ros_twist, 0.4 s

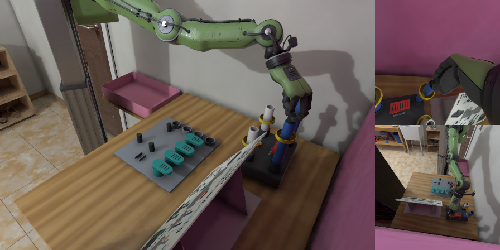R 527 -732 287, 11 -5 -99, 10 -99 6, 13, tips 14 33 124, 23 60 125, 6 61 125, -10 43 56. Base. Camera 85 -1156 662, 24 75 -61, 95 -30 0

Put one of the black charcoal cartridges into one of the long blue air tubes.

twist: {linear: {x: 0.000, y: 0.000, z: -0.021}, angular: {x: 0.00, y: 0.00, z: 0.03}}
gripper: {position: 0.001}
thumb: {thumb_x: 0.000, thumb_y: 0.000, thumb_z: 0.000}
index: {index_x: 0.000, index_y: 0.000, index_z: 0.000}
middle: {middle_x: 0.000, middle_y: 0.000, middle_z: 0.000}
ring: {ring_x: 0.000, ring_y: 0.000, ring_z: 0.000}
cmd_vel: {linear: {x: 0.000, y: 0.000}, angular: {z: 0.000}}
